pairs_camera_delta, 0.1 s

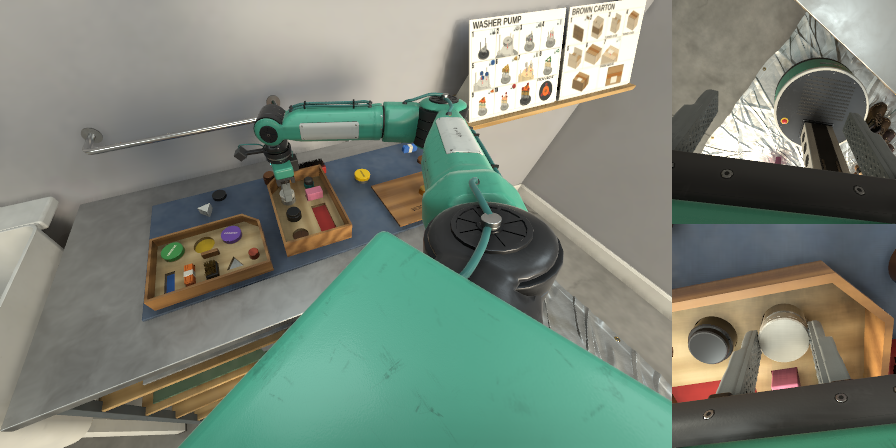R -146 -94 740, 1 64 77, -34 -72 60, 41. L -512 189 137, 1 64 77, 64 -59 49, 110. Base. Head -50 50. Camera 566, -1 -64 -77

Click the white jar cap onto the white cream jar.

R: position x=+0 y=+6 z=+7 grip=-11 | L: position x=+0 y=+0 z=+0 | base forward=+0 left=+0 turn_left=+0.0
